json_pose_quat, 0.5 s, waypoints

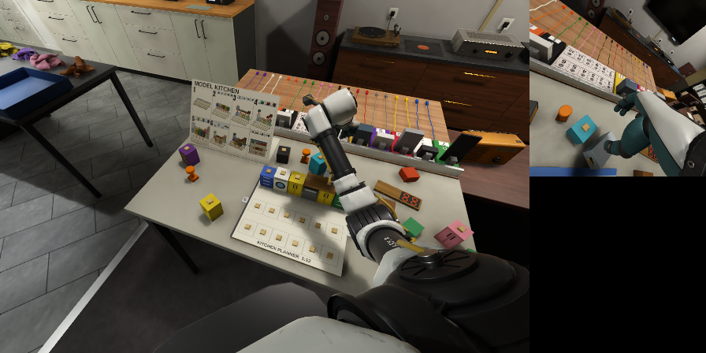R 497 -499 182, 0 -1 -100, 48 -88 1, 58, tips 15 11 125, 24 83 125, 6 83 125, -10 40 66, -21 39 59. Base. Head -24 50. Camera 62 -35 695, 58 -26 -77, -41 -91 0
{"arm": {"position": [0.497, -0.499, 0.182], "rotation": [0.004, 0.968, 0.249, -0.003], "gripper": 0.058, "thumb": [0.015, 0.011, 0.125], "index": [0.024, 0.083, 0.125], "middle": [0.006, 0.083, 0.125], "ring": [-0.010, 0.040, 0.066], "little": [-0.021, 0.039, 0.059]}, "base": [0.000, 0.000, 0.000], "head": [-0.422, 0.878]}

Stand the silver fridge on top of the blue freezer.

{"arm": {"position": [0.479, -0.487, 0.164], "rotation": [0.001, 0.854, 0.520, 0.001], "gripper": 0.059, "thumb": [0.015, 0.010, 0.125], "middle": [0.006, 0.084, 0.125]}}
